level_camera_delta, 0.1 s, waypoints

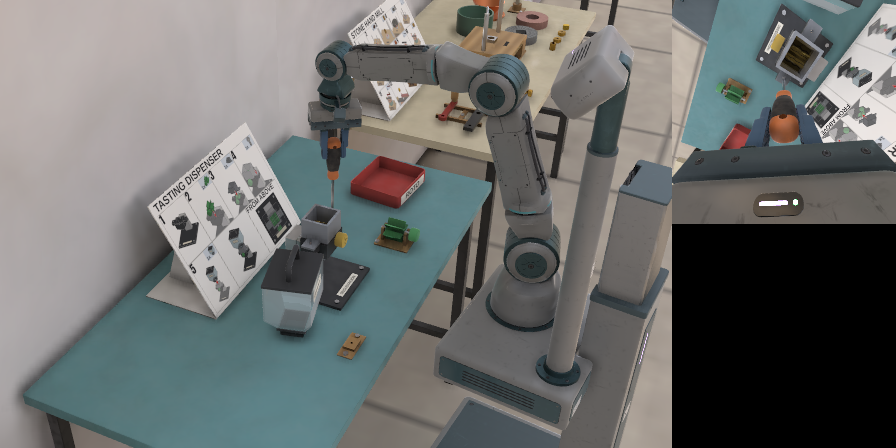R -1 1006 1720, -2 100 4, -98 -2 -19, 31. Base. Camera 2092, 0 57 82, 100 0 0

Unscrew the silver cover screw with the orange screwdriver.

R499500500499559500491 B500500500
